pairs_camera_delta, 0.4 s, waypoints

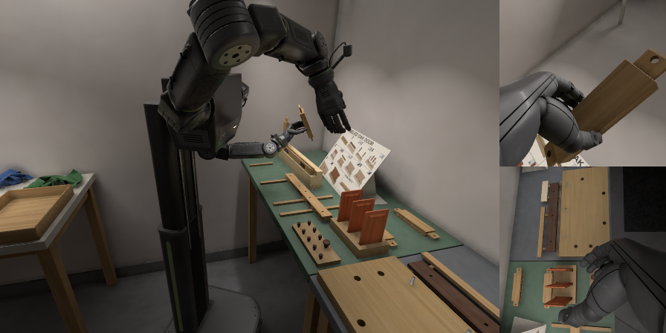R 261 -136 718, 61 38 70, -5 90 -44, 63, tips 13 1 104, 18 77 106, 3 77 106, -10 77 102, -23 78 90. L 261 -192 1236, 92 -19 -34, -9 75 -66, 38, tips 13 -14 104, 18 -64 105, 4 -65 105, -10 -65 102, -23 -61 92. Base. Camera 640, 0 -92 -39

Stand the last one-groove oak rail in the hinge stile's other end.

R: position x=+0 y=+0 z=+0 rotation rx=-0.1 ry=-0.2 rz=-0.3 thumb thumb_x=+0 thumb_y=-1 thumb_z=+0 index index_x=+0 index_y=+0 index_z=+0 middle middle_x=+0 middle_y=+1 middle_z=+0 ring ring_x=+0 ring_y=+1 ring_z=+0 little little_x=+0 little_y=-1 little_z=+1 | L: position x=+21 y=+44 z=+46 rotation rx=-13.1 ry=-12.6 rz=+10.7 grip=-15 thumb thumb_x=+2 thumb_y=-34 thumb_z=-12 index index_x=+0 index_y=+17 index_z=-4 middle middle_x=+0 middle_y=+10 middle_z=-3 ring ring_x=+1 ring_y=+6 ring_z=-1 little little_x=+0 little_y=+1 little_z=+0 | base forward=-1 left=+0 turn_left=+0.0
